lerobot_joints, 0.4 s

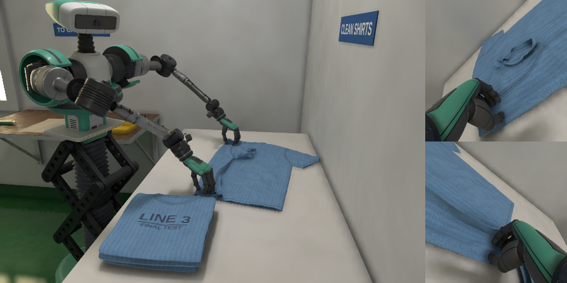R joints 90 17 -124 89 39 -50 98, 528 -12 22, 2 0 -100, 100 8 3, 21, tips 15 29 124, 21 64 125, 4 65 125, -12 65 122, -28 67 109. L joints 81 86 -115 87 80 -16 14, 437 531 20, 0 0 -100, -100 -8 0, 21, tips 15 -29 124, 21 -65 125, 4 -64 125, -13 -65 122, -28 -68 109. Torso joints 312. Base. Camera 995 -1013 589, -37 87 -32, 92 39 0
{"right_j1.pos": 90.4, "right_j2.pos": 17.4, "right_j3.pos": -123.7, "right_j4.pos": 88.6, "right_j5.pos": 39.1, "right_j6.pos": -50.4, "right_j7.pos": 98.4, "right_grip.pos": 22, "right_thumb_x.pos": 15.1, "right_thumb_y.pos": 29.0, "right_thumb_z.pos": 124.0, "right_index_x.pos": 20.7, "right_index_y.pos": 64.2, "right_index_z.pos": 125.4, "right_middle_x.pos": 4.0, "right_middle_y.pos": 65.0, "right_middle_z.pos": 125.2, "right_ring_x.pos": -12.4, "right_ring_y.pos": 65.0, "right_ring_z.pos": 121.8, "right_little_x.pos": -27.8, "right_little_y.pos": 67.3, "right_little_z.pos": 109.5, "left_j1.pos": 81.0, "left_j2.pos": 86.4, "left_j3.pos": -114.7, "left_j4.pos": 87.2, "left_j5.pos": 80.3, "left_j6.pos": -16.0, "left_j7.pos": 14.5, "left_grip.pos": 22, "left_thumb_x.pos": 15.4, "left_thumb_y.pos": -28.7, "left_thumb_z.pos": 124.1, "left_index_x.pos": 21.0, "left_index_y.pos": -64.5, "left_index_z.pos": 125.3, "left_middle_x.pos": 4.1, "left_middle_y.pos": -64.3, "left_middle_z.pos": 124.8, "left_ring_x.pos": -12.5, "left_ring_y.pos": -65.0, "left_ring_z.pos": 122.0, "left_little_x.pos": -28.0, "left_little_y.pos": -67.7, "left_little_z.pos": 109.0, "t1.pos": 311.9, "forward.pos": 0.0, "left.pos": 0.0, "turn_left.pos": 0.0}

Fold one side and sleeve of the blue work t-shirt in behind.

{"right_j1.pos": 90.1, "right_j2.pos": 17.3, "right_j3.pos": -123.7, "right_j4.pos": 88.2, "right_j5.pos": 38.8, "right_j6.pos": -50.3, "right_j7.pos": 98.4, "right_grip.pos": 22, "right_thumb_x.pos": 15.2, "right_thumb_y.pos": 28.6, "right_thumb_z.pos": 124.0, "right_index_x.pos": 20.7, "right_index_y.pos": 64.4, "right_index_z.pos": 125.5, "right_middle_x.pos": 4.1, "right_middle_y.pos": 64.5, "right_middle_z.pos": 125.1, "right_ring_x.pos": -12.5, "right_ring_y.pos": 64.9, "right_ring_z.pos": 121.8, "right_little_x.pos": -27.7, "right_little_y.pos": 67.1, "right_little_z.pos": 109.4, "left_j1.pos": 80.7, "left_j2.pos": 86.2, "left_j3.pos": -114.9, "left_j4.pos": 86.9, "left_j5.pos": 80.0, "left_j6.pos": -15.5, "left_j7.pos": 14.9, "left_grip.pos": 22, "left_thumb_x.pos": 14.4, "left_thumb_y.pos": -28.7, "left_thumb_z.pos": 124.1, "left_index_x.pos": 21.0, "left_index_y.pos": -64.1, "left_index_z.pos": 125.7, "left_middle_x.pos": 4.1, "left_middle_y.pos": -64.5, "left_middle_z.pos": 124.8, "left_ring_x.pos": -12.5, "left_ring_y.pos": -65.6, "left_ring_z.pos": 122.0, "left_little_x.pos": -27.9, "left_little_y.pos": -68.0, "left_little_z.pos": 109.0, "t1.pos": 311.9, "forward.pos": 0.0, "left.pos": 0.0, "turn_left.pos": 0.0}
